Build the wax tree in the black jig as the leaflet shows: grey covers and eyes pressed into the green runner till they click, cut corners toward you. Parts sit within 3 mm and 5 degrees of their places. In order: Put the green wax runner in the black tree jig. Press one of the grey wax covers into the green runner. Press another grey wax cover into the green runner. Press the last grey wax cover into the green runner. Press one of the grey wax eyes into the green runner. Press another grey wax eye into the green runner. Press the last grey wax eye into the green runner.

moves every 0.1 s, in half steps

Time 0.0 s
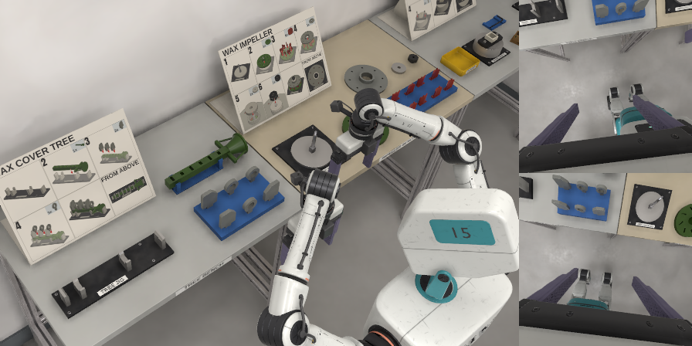C550 R586836528500600500576500565128e652803530 L554833461500600500576500565128e536801397

hold
B505500500
B517500500
B532500501
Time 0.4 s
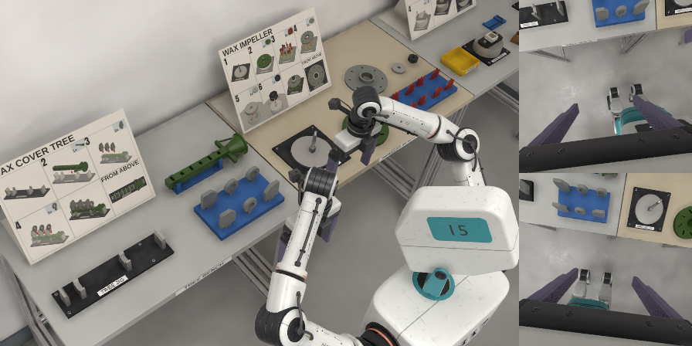C550 R583836531500600500576500565128e650803532 L551833464500600500576500565128e534801400

B545500501
B553500501
B554500501
B547500501
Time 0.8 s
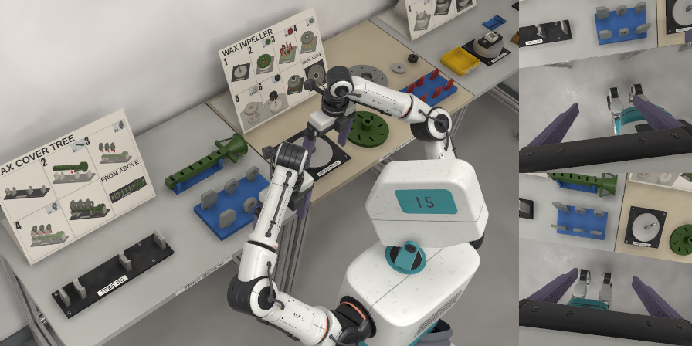C550 R568836548500600500576500565128e636803549 L536834482500600500576500565128e520801416

B535500501
B520500500
B509500496
B510500483
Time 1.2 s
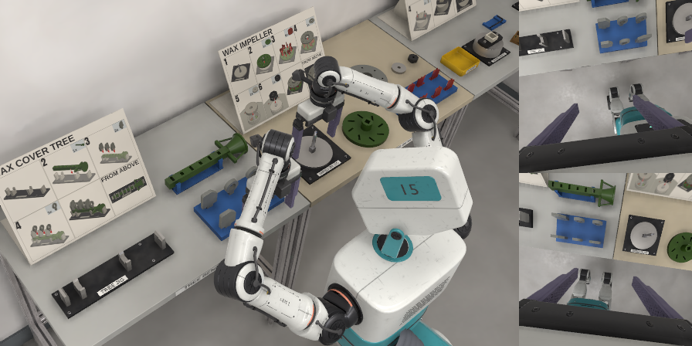C550 R563836555500600500576500565128e629803557 L531834488500600500576500565128e513801424

B520499465
R499502506 L499502506 B532499450
B537498443
B536498445
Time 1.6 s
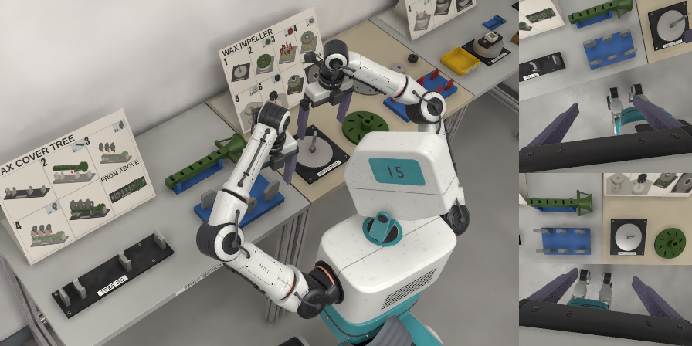C550 R569836571500600500584500554128e635803564 L529834510500600500584500554128e502801449

B529499457
B517500475
hold
R499498494 L499498494
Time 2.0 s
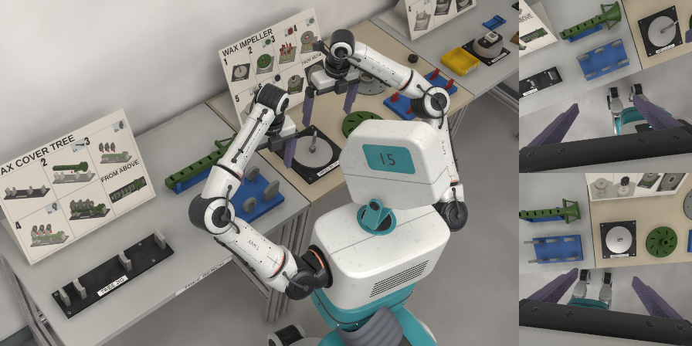C550 R574836582500600500589500546128e639803569 L528834524500600499589500546128e497801466

hold
hold
hold
hold
hold
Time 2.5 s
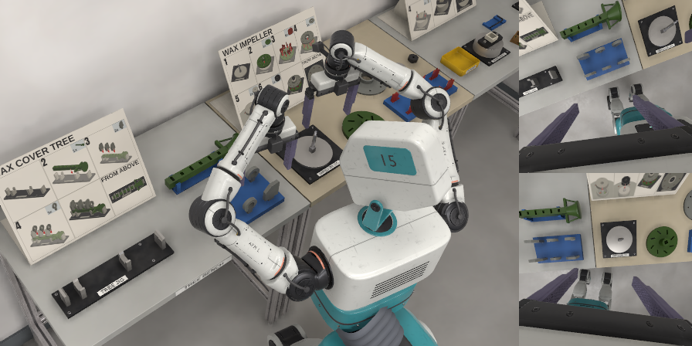C550 R573836581500600500589500546128e639803569 L528833523500600500589500546128e497801465

hold
hold
R500496500
R500490500e500490500 L500502500e496494499
R500484500e502482502 Le493490497
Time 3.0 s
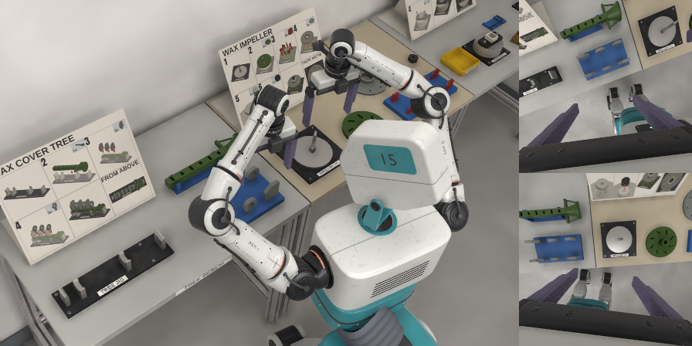C550 R573835581500600500589500546128e639803569 L528834523500600500589500546128e496801465

R500482500e502478502 Le491486495
R500478500e500478500 Le491484495
R500472500e500472500 Le489482495
R500468500e500468500 Le487480496
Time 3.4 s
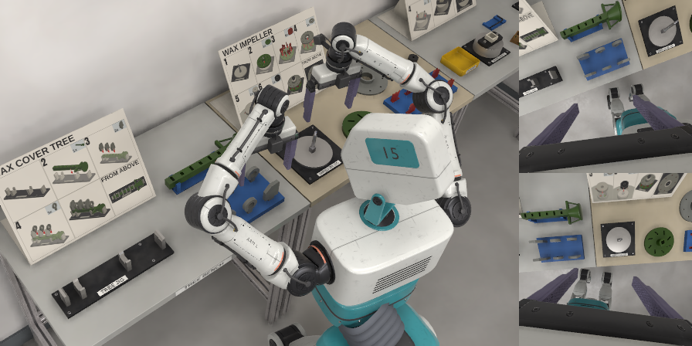C550 R574830581500600500589500546128e639797569 L528834523500600500589500547128e494797464

R500466500e500464500 Le487478496
R500462500e500462500 Le487476496
R500460500e500460500 Le487474496
R500458500e500460500 Le487474496
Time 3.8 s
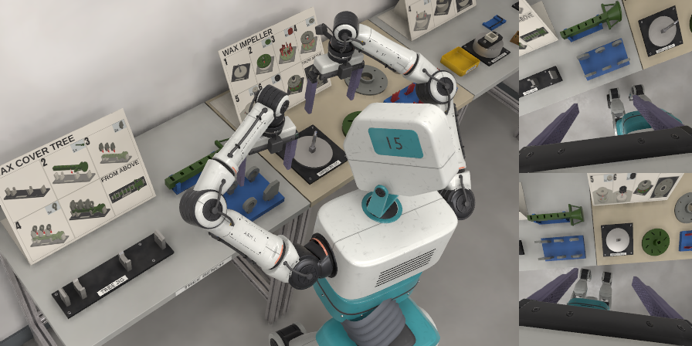C550 R574821581500600500589500546128e639789569 L528834523500600500589500547128e492792463

R500458500e498460500 Le487474496
R500458500e498458498 Le487474496
R500458500e498458498 Le490474497
R500456500e498460498 Le490474497
